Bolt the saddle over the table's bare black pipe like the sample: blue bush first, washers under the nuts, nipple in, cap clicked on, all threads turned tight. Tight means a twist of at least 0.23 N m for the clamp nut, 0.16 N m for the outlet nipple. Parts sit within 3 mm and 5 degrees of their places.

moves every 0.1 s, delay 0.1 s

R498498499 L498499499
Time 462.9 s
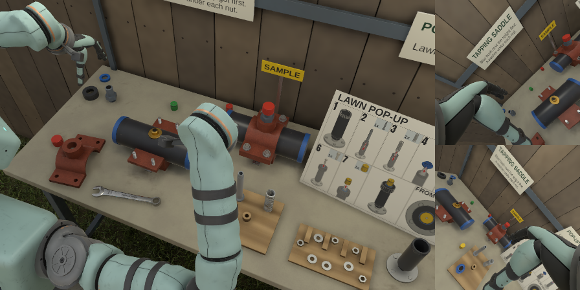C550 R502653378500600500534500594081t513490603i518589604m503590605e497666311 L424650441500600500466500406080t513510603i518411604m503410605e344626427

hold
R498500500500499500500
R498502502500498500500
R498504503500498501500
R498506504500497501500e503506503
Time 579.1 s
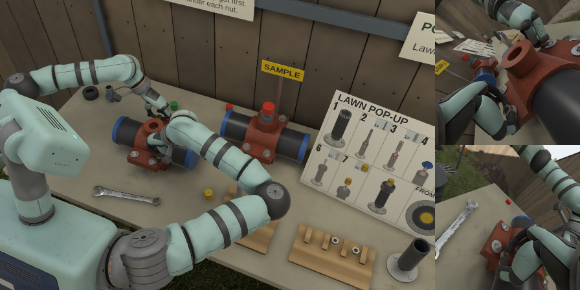C550 R456726434500600500417500555006t515525590i515551592m505537554e530691375 L453729474500600500405500531006t516475591i515450591m505462552e363683458

R491491495500496500500
R489493494500493500500 Lt500492496i501507497
R490495495500493500500
R493497496500496500500
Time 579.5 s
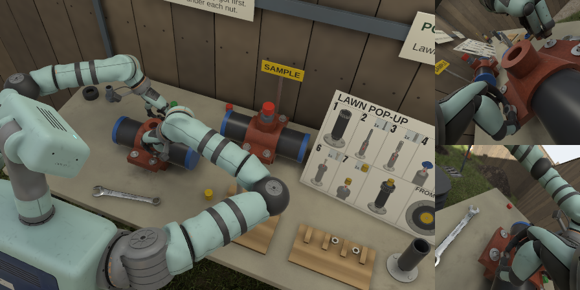C550 R453723433500600500414500551006t515525590i515551592m505537554e529690377 L453729474500600500405500531006t516475591i515450591m505462552e363683458

R496498498
hold
hold
hold
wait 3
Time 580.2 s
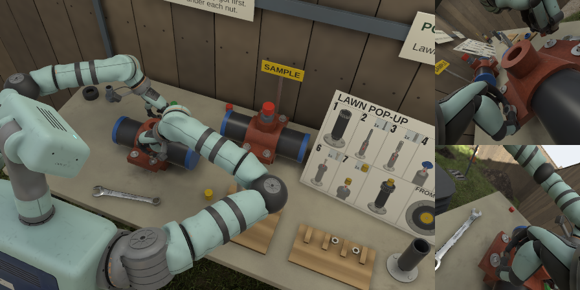C550 R451723432500600500412500548006t515525590i515551592m505537554e529690378 L453729474500600500405500531006t516475590i515450591m505462552e363683458

R499504499
R499509499500499500500
R499510499
R499508499
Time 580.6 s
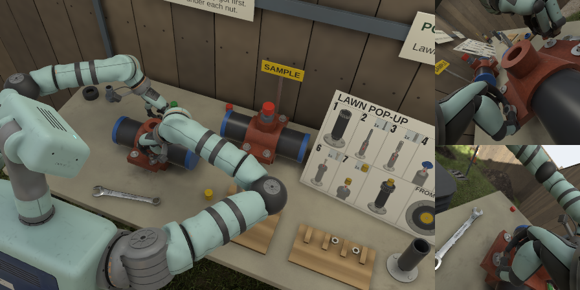C550 R451726432500600500412500547006t515525590i515551592m505537554e529692378 L453729474500600500405500531006t516475590i515450591m505462552e363683458

R499506499
R500505499
hold
hold
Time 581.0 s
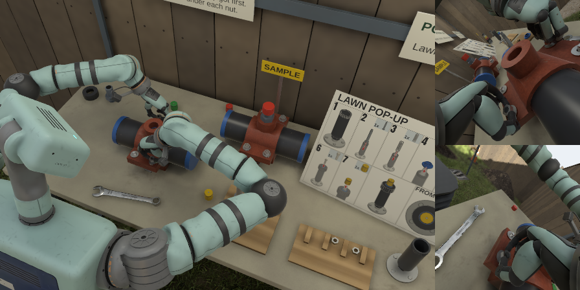C550 R451728432500600500412500547006t515525590i515551592m505537554e529694377 L453729474500600500405500531006t516475590i515450591m505462552e363683458

R499500499t500503499i501495497
Rt500504499i501494497
Ri501493497m500500499
Rt500505498i501493496
Rt500506498i501492496
Rt501507498
Rt500505498i501494497 Lt499494498i501505498
Rt500502499i500498499 Lt500498499i501502499
Rt500499500i500501500 Lt500501500i500499500
Rt500498500 Lt500501500
Rt500497500i500502500 Lt500502500i499498500
Rt500497500i500502500 Lt500502500i500498500
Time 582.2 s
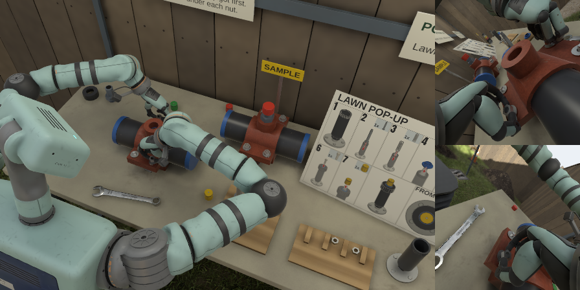C550 R451729432500600500412500547009t515523590i515552592m505537553e529694377 L453729474500600500405500531008t516476591i515448592m505462552e363683458

Ri500502500 Lt500503500i500497500
Rt500501500i500503500m500499503 Lt500502500i500497500m500500501
R500498498m500500505 L499498500t499499500m500501504
R502497492m500500505 L496497506m500502506
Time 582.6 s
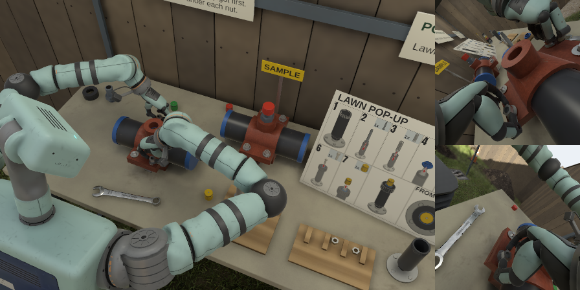C550 R451729432500600500412500547011t514522590i515555592m505537556e529694377 L453729474500600500405500531012t516479591i515445592m505462554e363683458

R504497488m500500505 L494495510m500501506
R508497500m500500504 L492496498m500500505e495497500
R509498514i500498499 L492498483e490495501
R499499517i500495498 L502499482m500500502e500497500
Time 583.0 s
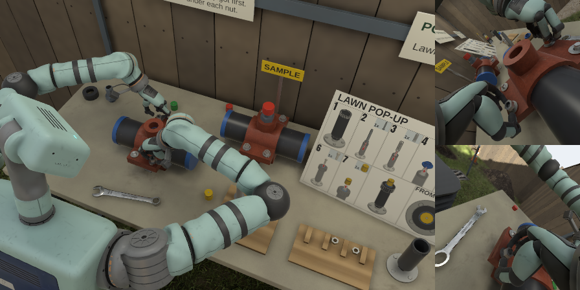C550 R454728432500600500412500547013t514523590i515560593m505537561e530694376 L450728473500600500405500531012t515477591i514441593m505463561e360681458

R488499511i500494498 L513499490i500504498
R485498496i500498499 L515498505
R487499483i500500501m500500501 L509498517i499500500m500500501
R498499480i500501501 L496499517t495497499i500500501
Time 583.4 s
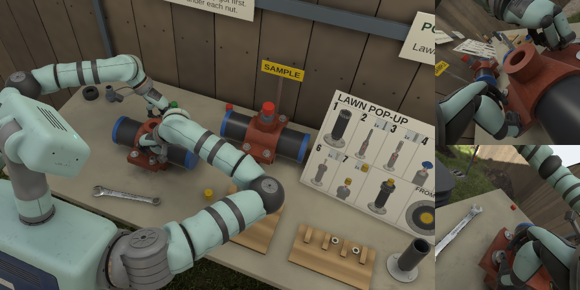C550 R450728432500600500412500547013t511520592i515555591m505537562e528693379 L455728475500600500405500531015t521482592i515445591m505464562e366682457

R510500488t504503498 L486500509
R515499503t501501500 L484500494t497497498
R511498515 L490498481
R501498518 L502499481
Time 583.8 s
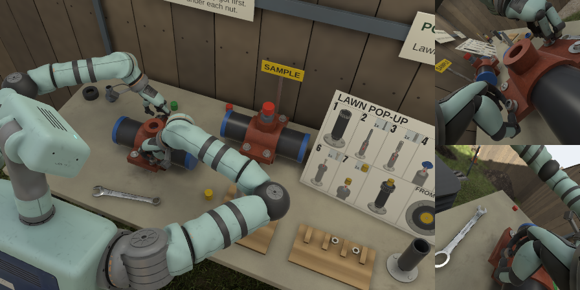C550 R454728432500600500412500547013t515523591i514559593m505537562e530694376 L450728473500600500405500531011t514477590i514441593m505464562e360682458

R488499511i500495498 L513498490t501500500i501504498
R484499496i500498499 L515498504i500501499
R487499483 L509499516
R498499480 L497500517t495497499
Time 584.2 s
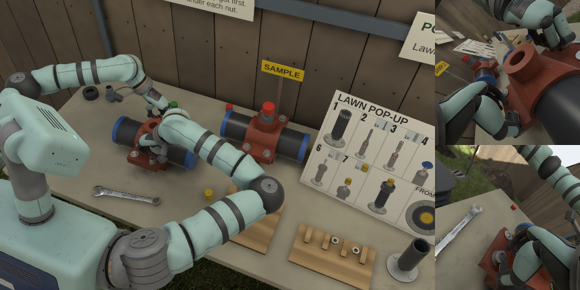C550 R449728432501600500412500547014t511520592i515555591m505537562e528693379 L455728474500600500405500531014t523481592i514445591m505464562e366682457

R510499488t504504498 L487500511t491495498e493501501
R516499504t501502499 L485500495t495497499e486496502
R512499515 L490498481t499500500
R501499517i500497499 L502499480
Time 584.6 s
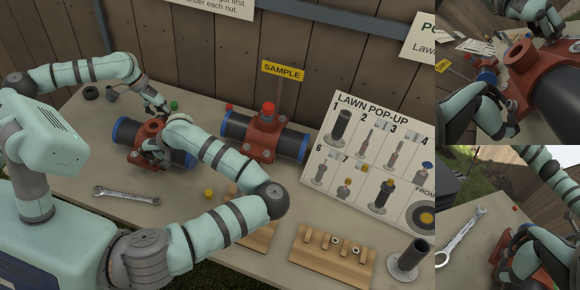C550 R454728433500600500412500547012t515524590i514559592m505537562e530694376 L450728474500600500405500531011t513476590i514441592m505464562e360681458

R488499510t500499500i500496499 L513499489
R484498496i500499500 L514499505
R487498483 L508498517t501500500
R498499480t503502499 L497499517t495498499
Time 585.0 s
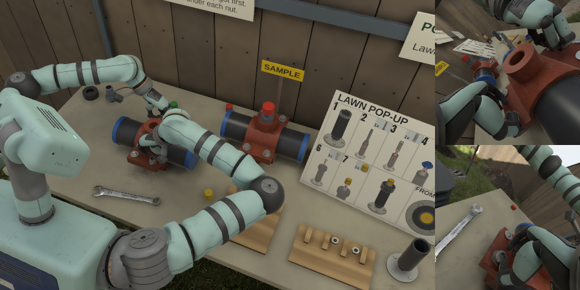C550 R449728432500600500412500547013t512520592i514556592m505537562e528693379 L455728474500600500405500531014t522481592i514444591m505464562e366682457

R510500488t503503498 L487500511t492496498
R516500504 L485501495t496497499
R512498515t500501500 L490498481t499499500
R501498517 L502498480
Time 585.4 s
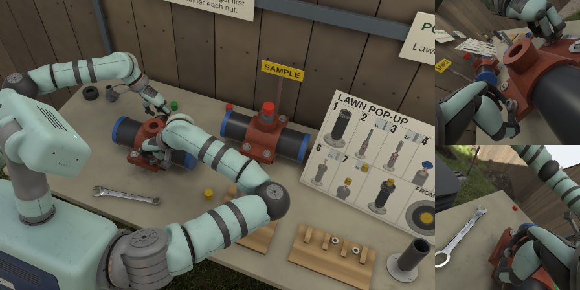C550 R454729432500600500412500547012t515523590i514559593m505537562e530693376 L450729474500600500405500531011t514476590i514441592m505464562e360682458

R488499510i500496498 L513498489i501504499e514498499
R484499496i500499499 L515499505i500501500e521501498
R487498483 L509499517
R498499481 L497499517
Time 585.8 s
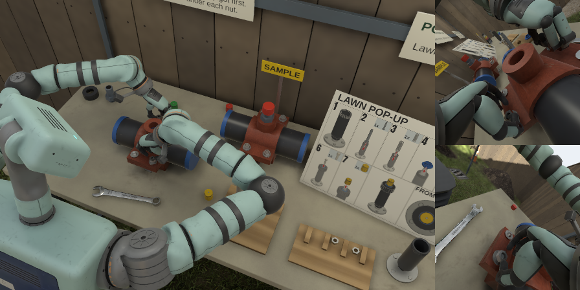C550 R450728433501600500412501547013t511520592i514556591m505537562e528694379 L455728473500600500405500531014t521481592i514444592m505464562e364681457

R510500488t504503498 L487499510t494495498
R515499503t501501499 L485499495t497497498
R511498515 L489498481t499499499
R501498517 L501499480
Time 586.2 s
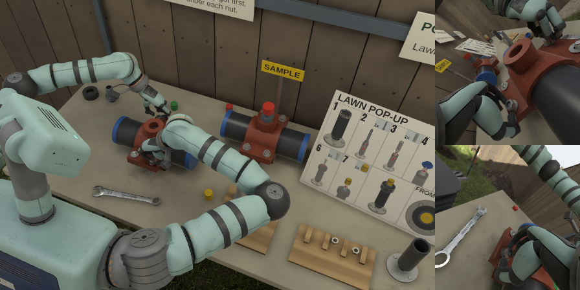C550 R454729432500600500412500547012t515523590i514559592m505537562e530693376 L450728473500600500405500531011t514476590i514441593m505464562e360682458

R488499510i500496499 L513499490
R484499496 L515499505
R487498484 L509498517
R498499481 L497499517
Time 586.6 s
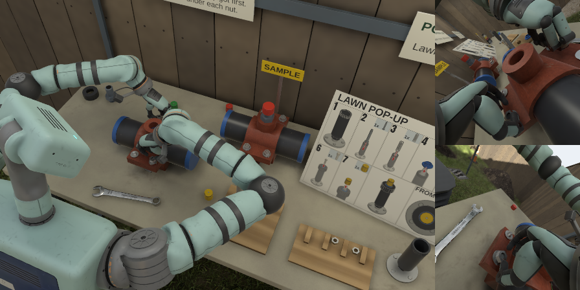C550 R450728433501600500412500547013t510520591i514556591m505537562e528693379 L454728473500600500405500531013t521479591i514444592m505464562e364682457

R510500488t504504499 L487500511t493496499
R516500504i500500501 L485501496t496498499e485497501
R512499515t500501500 L490498481t499500500
R501498517t499500500i500497499 L502498480
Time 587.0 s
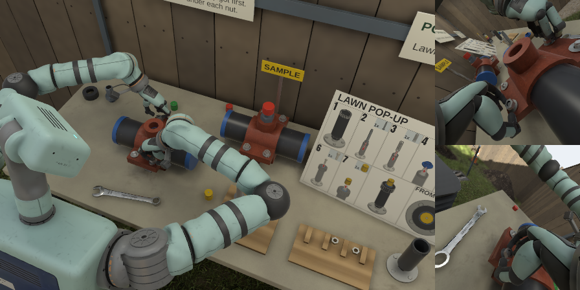C550 R454729433500600500412500547011t515524590i514559593m505537562e530693376 L450729474500600500405500531012t514477590i514441593m505464562e360681458

R488499510i500496498 L513499489i501504498
R484499496t500499500i500499499 L514499505i500501499
R487499483 L509499517
R498499480t504502499 L497499517t496497499
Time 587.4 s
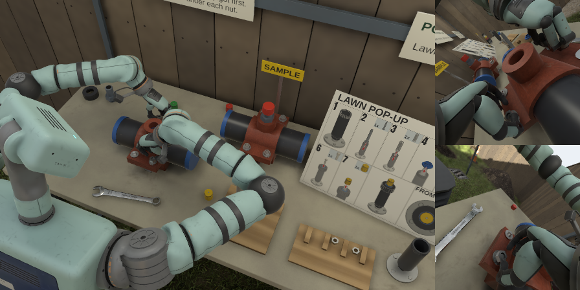C550 R450729432500600500412500547013t511520592i514556591m505537562e528693378 L455728475500600500405500531015t521481592i514444591m505464562e366682457

R510499488t505503498 L487500510
R515499503t501501499 L484499495t497497498
R511499515 L489498481t499499500
R501499518 L502499480
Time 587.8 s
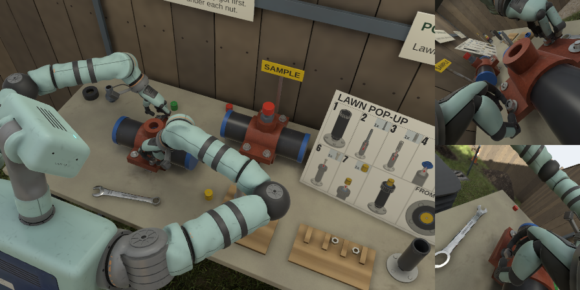C550 R454729432500600500412500547012t515523590i514559592m505537562e530693376 L450729473500600500405500531012t514477590i514441592m505464562e360682458

R488499510i500496499 L513499490i501504499e514498499
R484498496 L515498505
R487498483 L509498517
R498499480i500500501 L496499517
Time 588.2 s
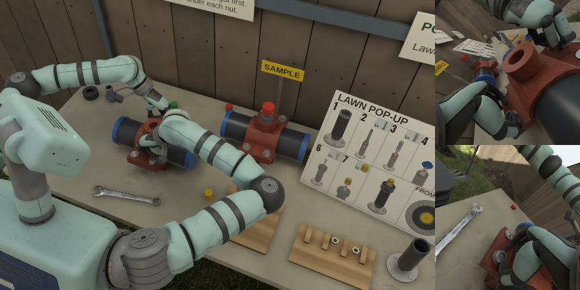C550 R450729433501600500412500547013t510520591i514555591m505537562e528693379 L455729473500600500405500531015t520482592i515445591m505464562e364681457

R510500488t504504498 L486500509t494494497
R515499503t501502500 L484499494
R511499515i500500499 L490498481t500499499
R501499518 L502499481
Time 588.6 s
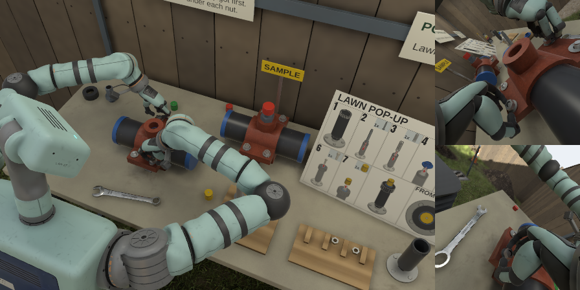C550 R454729432500600500412500547012t515523590i514559593m505537562e530693376 L450729473500600500405500531011t514476590i514441592m505464562e360682458

R488499510i500496498 L513499490
R484498496t500499500 L515498505t500501501i500501500
R487498483 L509498517
R498499480t504502499 L497499517
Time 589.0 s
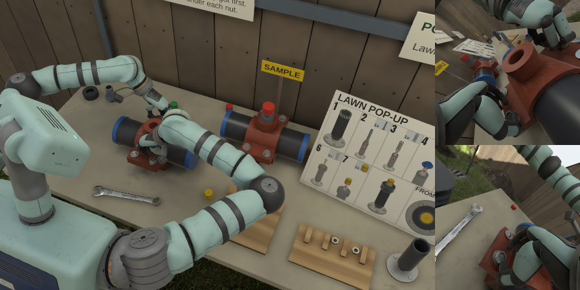C550 R449729432500600500412500547013t511520592i514555591m505537562e528693379 L455728474500600500405500531014t522481592i515445591m505464562e366683457

R510501488t504504498i500500501 L487501510t492495498e493501501
R516500504t501502499 L485500495t496497498e486497502
R512498515 L490498481t499499499e485496501
R501498517 L502498480e500499500
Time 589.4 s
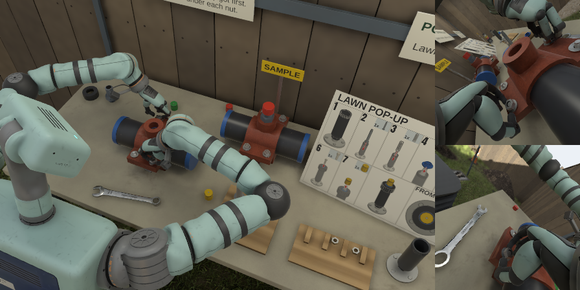C550 R454729433500600500412500547012t515524590i514559593m505537562e530693376 L450729474500600500405500531011t513476590i514441593m505464562e360682458

R489499512t500499500i500496498 L512498488t501501500e512501499
R489499506 L511499494e511501498
hold
R498498499t500501500 L500498498
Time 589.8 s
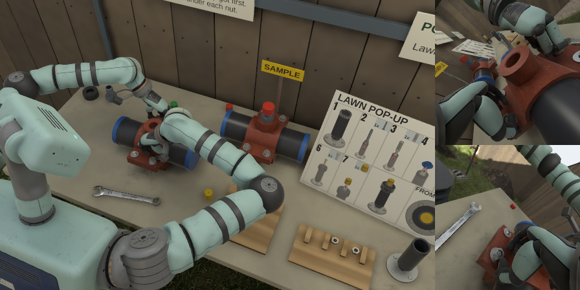C550 R451729436500600500412500547012t514522591i514555591m505537562e527693380 L454729471500600500405500531011t515478590i515444592m505464562e363681457

hold
R498498497 L500499501t499498500
R493499489t501502499 L503499510
R490499481 L504498519
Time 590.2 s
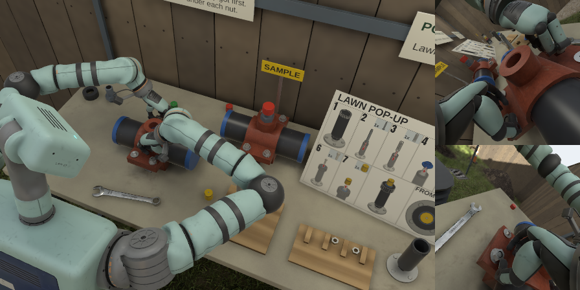C550 R450729434501600500412500547012t510521591i514555591m505537562e527693379 L455729472500600500405500531011t520478591i515444592m505464562e365682457

R498499480 L495499519
R510500489t506504498 L484500515t488497499
R515501506t502501500 L485501500t489496498
R512500516t500500501 L491500482t497499499
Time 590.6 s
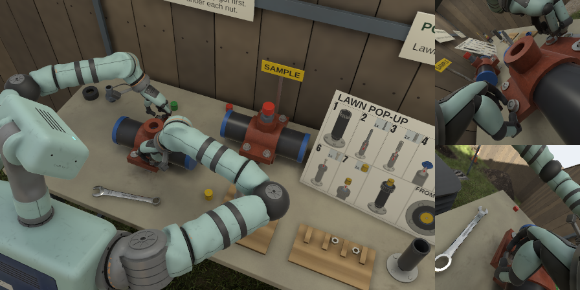C550 R452729429500600500412500547010t515524590i515556591m505537562e530693375 L451729477500600500405500531010t515477591i514443592m505464562e364683457

R502498517 L501499480t500501500
R488497509t499499500 L512498489
R483498495i500499500 L515497504
R487499483 L509498516t501500500
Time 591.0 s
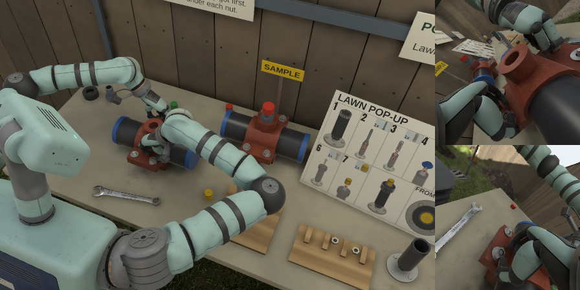C550 R450729434501600500412500547013t511521592i514556591m505537562e528693379 L454729472500600500405500531013t518480591i515444592m505464562e364682457

R498500481 L497499517
R510500489t503503498 L487500511t494495498e493501501
R516499504 L485500495t496497499e485497502
R512499515 L490498480t499499500e485496501
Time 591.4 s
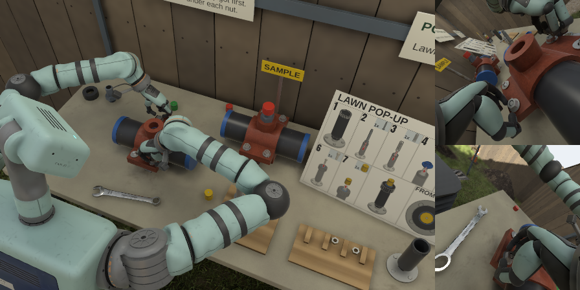C550 R453729430500600500411500547012t515523590i515559592m505537562e530693375 L451729476500600500405500531011t515477590i514442593m505464562e362682458

R501499517 L502499480e499498500
R488499510 L513498490t500501500
R484498496t499499501 L514499505
R487498483 L509499517
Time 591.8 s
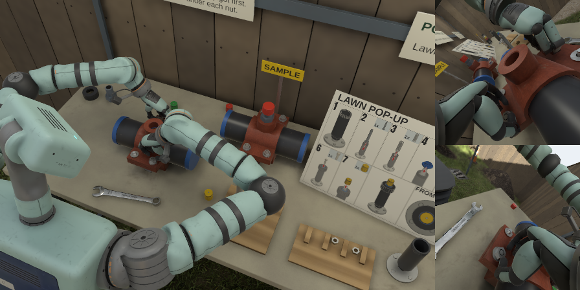C550 R451729434501600500412500547012t511521591i514556592m505537562e528693379 L454729472500600500405500531013t519480591i515444592m505464562e364682458

R497499480t503502500 L497499517t495497499
R510500488t504503498 L487500510t494495498
R516500504 L484500495t497497499
R512499515 L489498481t499499500
